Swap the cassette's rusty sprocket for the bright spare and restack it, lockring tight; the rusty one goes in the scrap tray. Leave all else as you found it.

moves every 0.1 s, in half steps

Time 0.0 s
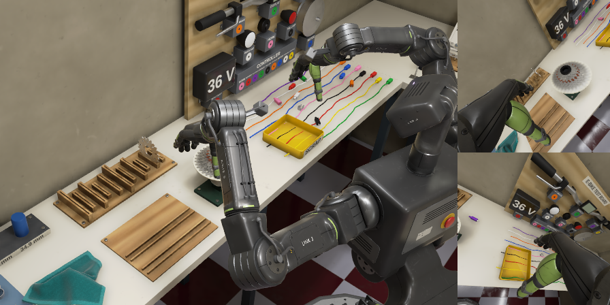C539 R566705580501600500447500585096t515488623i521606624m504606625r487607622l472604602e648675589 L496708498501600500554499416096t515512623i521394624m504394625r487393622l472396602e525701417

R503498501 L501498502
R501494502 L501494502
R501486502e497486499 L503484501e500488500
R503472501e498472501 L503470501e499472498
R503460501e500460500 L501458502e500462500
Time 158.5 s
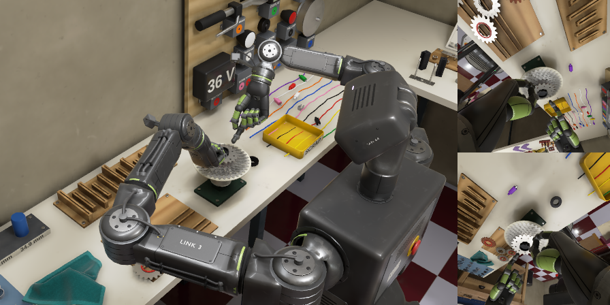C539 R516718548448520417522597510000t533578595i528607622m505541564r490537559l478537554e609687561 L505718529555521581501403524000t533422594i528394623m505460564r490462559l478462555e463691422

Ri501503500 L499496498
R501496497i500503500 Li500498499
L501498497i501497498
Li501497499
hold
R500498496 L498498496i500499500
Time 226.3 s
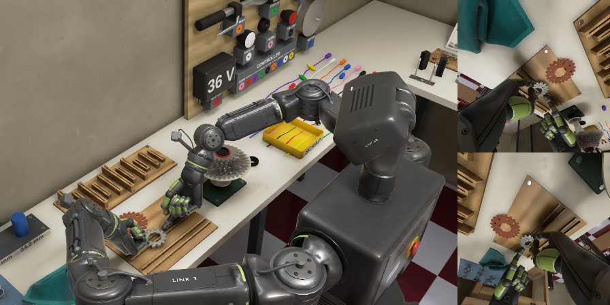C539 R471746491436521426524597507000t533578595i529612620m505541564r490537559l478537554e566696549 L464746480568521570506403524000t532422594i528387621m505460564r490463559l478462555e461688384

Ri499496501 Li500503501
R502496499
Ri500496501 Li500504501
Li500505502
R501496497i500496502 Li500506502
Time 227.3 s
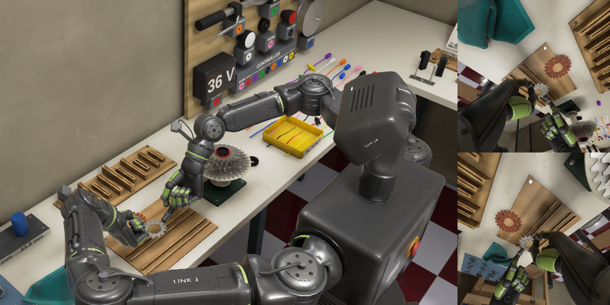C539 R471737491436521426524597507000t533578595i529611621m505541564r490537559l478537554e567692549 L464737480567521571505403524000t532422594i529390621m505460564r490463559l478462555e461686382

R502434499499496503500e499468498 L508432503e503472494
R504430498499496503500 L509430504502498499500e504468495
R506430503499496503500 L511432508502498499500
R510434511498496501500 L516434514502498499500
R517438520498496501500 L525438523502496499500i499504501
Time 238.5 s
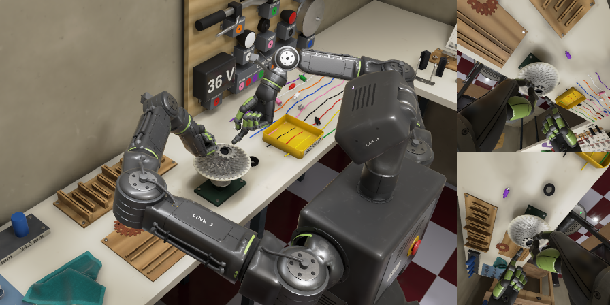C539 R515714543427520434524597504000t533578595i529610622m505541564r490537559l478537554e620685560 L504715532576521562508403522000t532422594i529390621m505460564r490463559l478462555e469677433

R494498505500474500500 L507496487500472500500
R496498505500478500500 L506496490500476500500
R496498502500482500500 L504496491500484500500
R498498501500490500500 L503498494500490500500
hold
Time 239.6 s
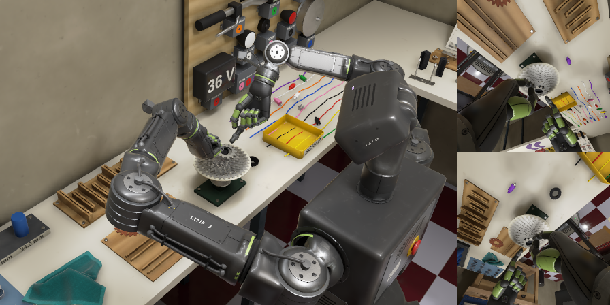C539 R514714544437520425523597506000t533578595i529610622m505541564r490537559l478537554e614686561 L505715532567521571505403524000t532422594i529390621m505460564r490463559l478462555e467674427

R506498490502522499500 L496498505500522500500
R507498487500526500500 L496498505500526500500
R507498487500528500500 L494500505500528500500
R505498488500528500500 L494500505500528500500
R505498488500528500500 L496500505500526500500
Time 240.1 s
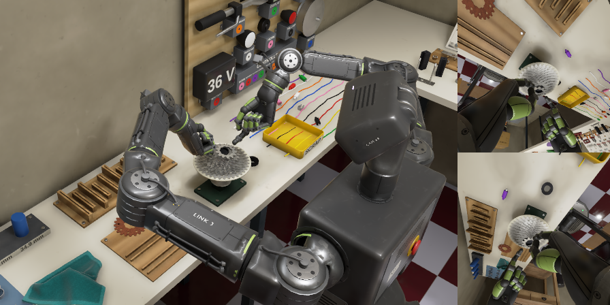C539 R515714542420520443524597501000t533578595i529610622m505541564r490537559l478537554e623686560 L504715533582521553510403522000t532422594i529390621m505460564r490463559l478462555e470679436

R505498488500524500500 L496498505502522499500
R504496491500518500500 L497500504502518499500
R502498495500510500500 L500502500500510500500
R500498496500504500500 L502506499501504502500e507496510
L502506499
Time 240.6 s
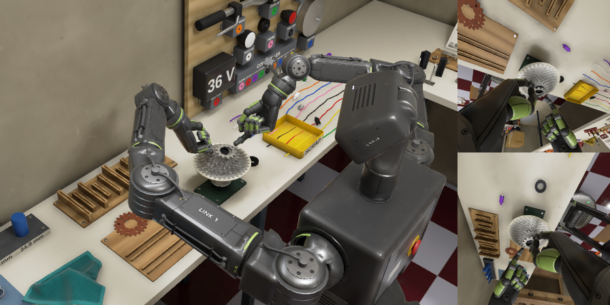C539 R516714541413520455524597498000t533578595i529610622m505541564r490537559l478537554e626685559 L503716534589520541513403520000t532422594i529390621m505460564r490463559l478462555e474681442

L504502498500500500500
L504498498
L504498498
L504498498
L504498498
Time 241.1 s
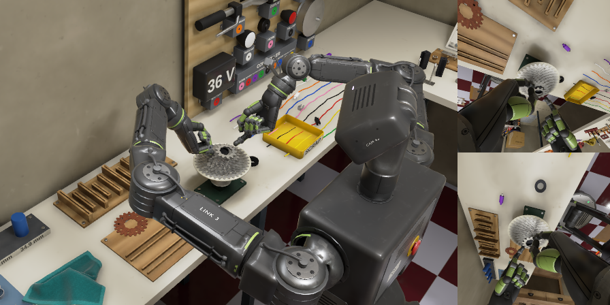C539 R516714541413520455524597497000t533578595i529610622m505541564r490537559l478537554e626685559 L504717534589521541513403520000t532422594i529390621m505460564r490463559l478462555e474681443

hold
L502498499
L501498497
L497496495
L495494494
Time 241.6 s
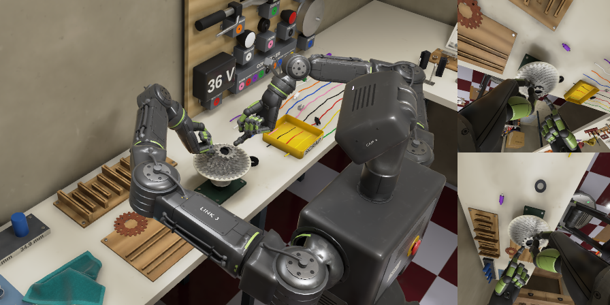C539 R516714541413520455524597497000t533578595i529610622m505541564r490537559l478537554e626686559 L504717534589521541513403520000t532422594i529390621m505460564r490463559l478462555e474681443

L492490493
R501498497500498500500 L496490493500496500500
R500498500500492500500 L501494493500492500500
R497498504500484500500 L504496491500486500500
R496498505500478500500 L503496489500478500500
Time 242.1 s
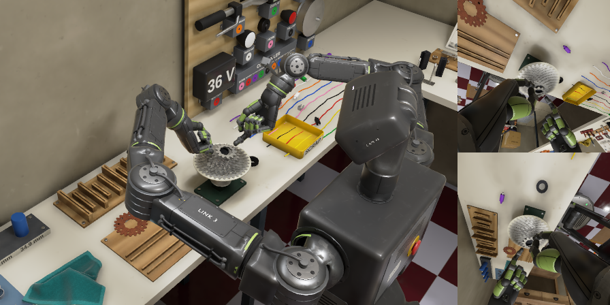C539 R516714542415520451524597498000t533578595i529610622m505541564r490537559l478537554e625686560 L503715534587521545512403521000t532422594i529390621m505460564r490463559l478462555e472680439

R494496505500474500500e473496505 L505496488500472500500
R495496507501470502500 L507496487500470500500
R495496507503470501500 L507496487500472500500
R494498505502472499500 L507496487500474500500
R496498505500478500500 L506496490502478499500
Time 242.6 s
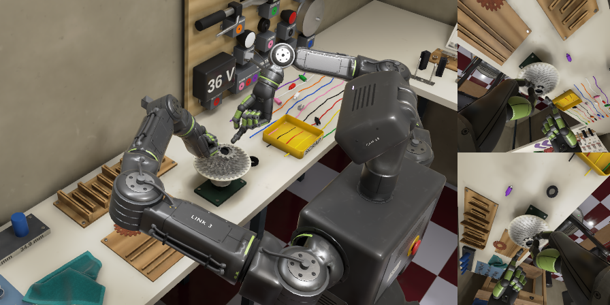C539 R515714543431520431523597505000t533578595i529610622m505541564r490537559l478537554e616686561 L504715532573521566507403523000t532422594i529390621m505460564r490463559l478462555e467676429

R496498502500484500500 L504496491502482499500
R498498501500490500500 L503496494500490500500
hold
hold
R501496497500498500500 L501498497500498500500
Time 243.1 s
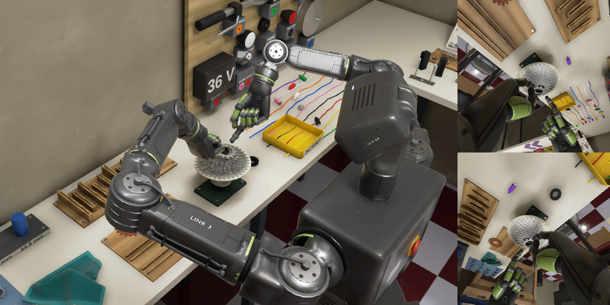C539 R514714544439520424522597507000t533578595i529610622m505541564r490537559l478537554e613686561 L505715531565520573504403524000t532422594i529390621m505460564r490463559l478462555e467674426

R499496498500494500500 L503500496500492500500
R495498498500488500500 L503498494501486502500
R494498501500480500500 L507498492500480500500e503470489
R492498502500472500500 L510498493500474500500
R490500503500470500500 L512498494500470500500
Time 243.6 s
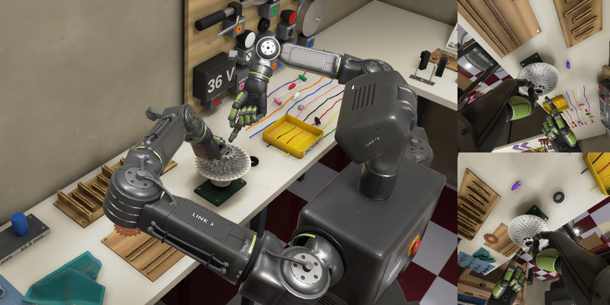C539 R514714545448520417521597510000t533578595i529610622m505541564r490537559l478537554e606686561 L506715531555521581501403524000t532422594i529390621m505460564r490463559l478462555e467667424

R490500503500470500500 L514500493500472500500e522442500
R492500502502474499500 L514500493500476500500e532432506
R494500501503482501500 L508498494500482500500e536436508
R497504499501490502500 L503498496500490500500e524460508
R500508496500496500500 L501498497500496500500
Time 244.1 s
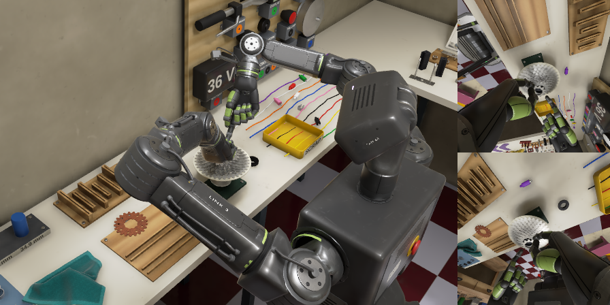C539 R512715546469520407518597515000t533578595i529610622m505541564r490537559l478537554e595686560 L507715531535520591496403523000t532422594i529390621m505460564r490463559l478462555e475652425

R499506494
R498500492
R498496492
R499496494
R499496494
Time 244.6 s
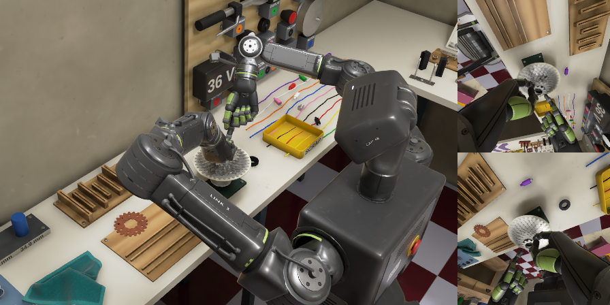C539 R512716545470520407518597515000t533578595i529610622m505541564r490537559l478537554e595687560 L507715531535521591496403524000t532422594i529390621m505460564r490463559l478462555e475651425

R500498491
R500498491
R499498494 L500498496
R499496498
R501496502
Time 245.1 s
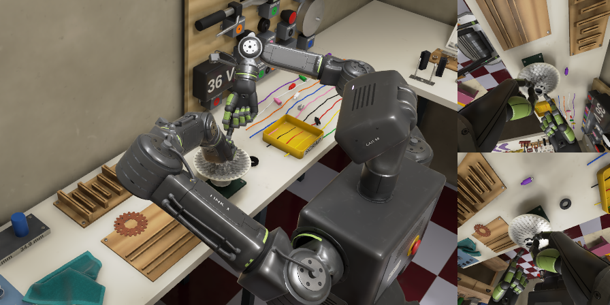C539 R512716544470520407518597515000t533578595i529610622m505541564r490537559l478537554e595687560 L507715531535521591496403524000t532422594i529390621m505460564r490463559l478462555e475651425

R505492504
R505490504
R504492500500506500500 L499496498500506500500
R506494495500514500500 L496496500500514500500
R508496494500522500500 L491498500500522500500
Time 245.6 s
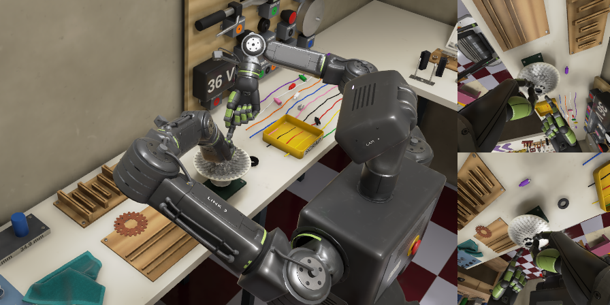C539 R513714545465520409519597514000t533578595i529610622m505541564r490537559l478537554e597686561 L507715531540521589497403524000t532422594i529390621m505460564r490463559l478462555e473655424

R510496493500528500500 L489498501500528500500
R511496492500532500500e554496503 L488498502500530500500
R511496492500532500500e555492501 L489498501500530500500
R510496493500524500500 L491496500501524502500
R506496495500516500500 L496496500503518501500
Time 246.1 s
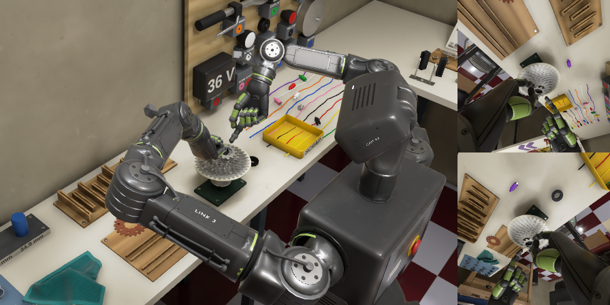C539 R514714544442520421522597508000t533578595i529610622m505541564r490537559l478537554e611686561 L505715531561521576504403524000t532422594i529390621m505460564r490463559l478462555e468667426

R503496496500510500500 L497498499502510499500
hold
hold
hold
R505498493504498503500 L506496495502498504500
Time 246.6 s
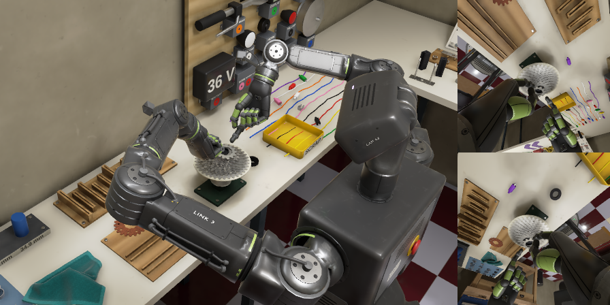C539 R514714544439520424522597507000t533578595i529610622m505541564r490537559l478537554e613686561 L505715531565521573504403524000t532422594i529390621m505460564r490463559l478462555e468669427

R508498489505496506500 L513496491505498506500
R511496487506496508500 L515496490506496508500
R510498485506498508500 L515496490506496508500
R509498486506498508500 L515496490506496508500
R507498487505496506500 L512498489505498506500
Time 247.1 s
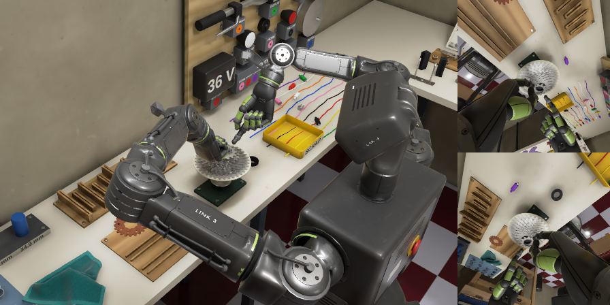C539 R517714541439520423516598513000t533578595i529610622m505541564r490537559l478537554e617686561 L508714530561521576510402519000t532422594i529390621m505460564r490463559l478462555e468665424

R503504492504498503500 L505504493
R500510496 L501510497
R498508496 L501508502
R497502495 L505502504
R495498491 L506500503
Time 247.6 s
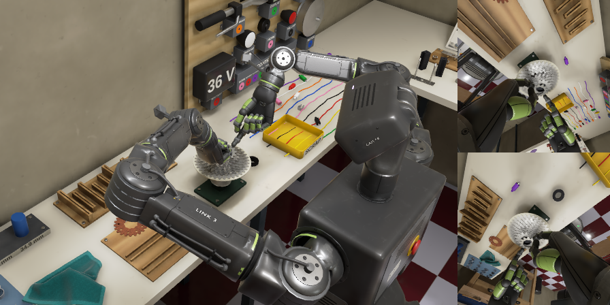C539 R517716541440520423514598515000t533578595i529610622m505541564r490537559l478537554e618687561 L509716530561521577511402518000t532422594i529390621m505460564r490463559l478462555e469665425

R497498490 L505498502
R497498490 L505498502
R495498491 L506498503
R495496491 L505496502502500499500
R496494493 L505494502
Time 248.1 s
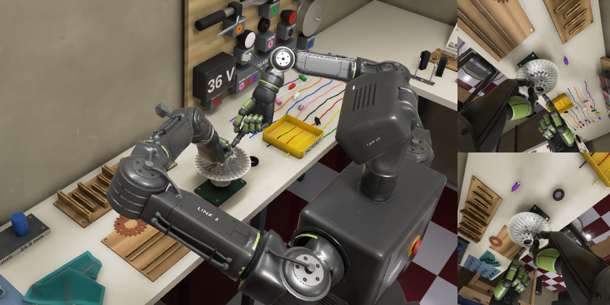C539 R516715540439521423515598515000t533578595i529611621m505541564r490537559l478537554e617687561 L510716531560522577512402518000t532422594i529389621m505460564r490463559l478462555e469664426

R498492492i499498500 L504494500
L504494500i500502501
Ri499497501 Li500503501
Ri500497501 L504496498i500504501
hold
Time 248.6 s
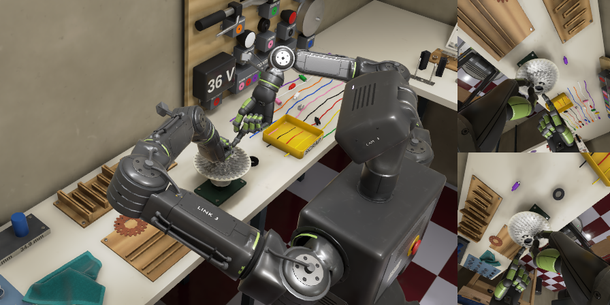C539 R516715540440521423515598515000t533578595i529612620m505541564r490537559l478537554e617686561 L510715531560522577512402518000t532422594i529388620m505460564r490463559l478462555e469664426

Ri500496502 Li500505502
R500494496
Ri500495502 L502496499i500505502
Ri500494502
Ri499493502
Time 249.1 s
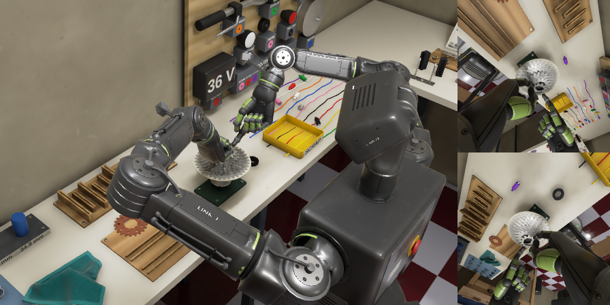C539 R516715540440521423515598515000t533578595i529612620m505541564r490537559l478537554e617686561 L510715531560522577512402518000t532422594i529389621m505460564r490463559l478462555e469664426

L504496498i499505502
Ri499494502
Ri499494502
R496494493
R499490494i500494503 L504492498i499506502
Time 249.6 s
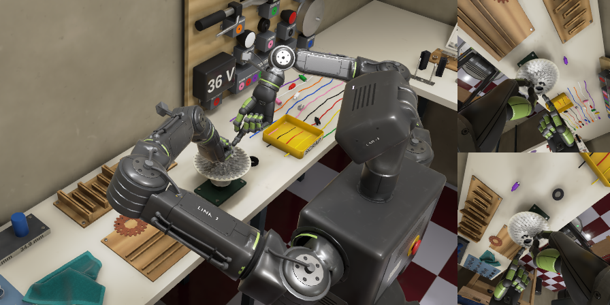C539 R516714540440521423515598515000t533578595i528610621m505541564r490537559l478537554e617686561 L510715531560522577512402518000t532422594i529389621m505460564r490463559l478462555e469664425

R499486494 L504488498
R495490496497498499500 L501490502500500496500
R490494498495498498500i499495502 L497494504499500494500
R488498499494500497500i499496501 L494498505499500494500i500505502
R488498499494500497500 L493496508498500492500
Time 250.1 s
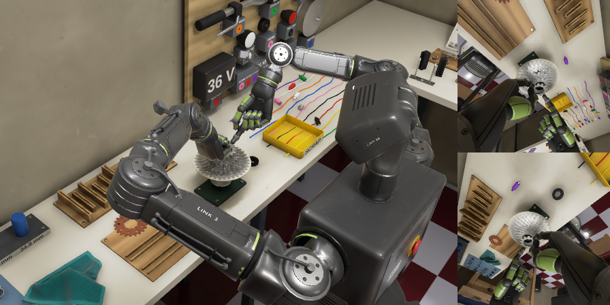C539 R516713541440521423517598514000t533578595i529609622m505541564r490537559l478537554e615686561 L509714531560522577510403520000t532422594i529390621m505460564r490463559l478462555e469664426

R488498499494500497500i500496501 L495496507498502492500
R488498499494498497500 L497498506498502492500
R488498499495498496500 L497498506498500492500
R490496498495500496500 L497496506499500494500
R494496497495500498500 L499496503i499505501
